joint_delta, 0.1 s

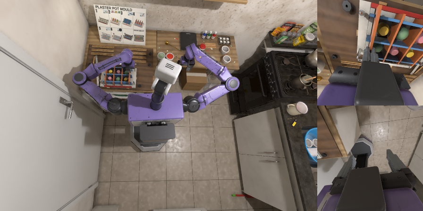R joints 124 69 81 125 68 126 -167, 381 -247 229, 0 0 -100, 0 -100 0, 94. L joints 89 55 95 120 -50 -115 -81, 430 177 108, 0 0 -100, 7 100 0, 5. Torso joints 727. Base. Camera -181 78 1193, 26 -11 -96, -7 -99 10

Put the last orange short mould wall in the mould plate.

L463502490502442537480495 B500500500
